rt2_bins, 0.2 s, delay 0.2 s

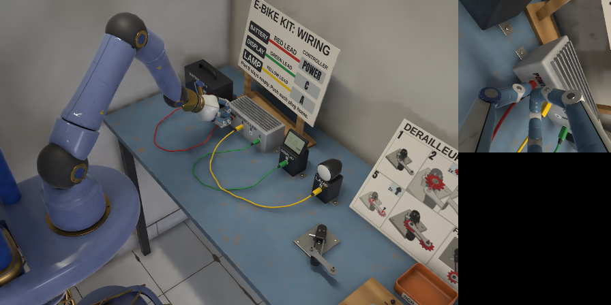R 650 141 905, 75 -3 -66, 30 -88 38, 3, tips 0 -13 145, 1 1 138, -12 8 146. Base. Camera -111 -826 1882, 46 57 -68, 79 -62 1

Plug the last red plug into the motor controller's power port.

0 114 128 161 128 128 128 202 128 123 129 136 132 131 124 130 129 128 128 128
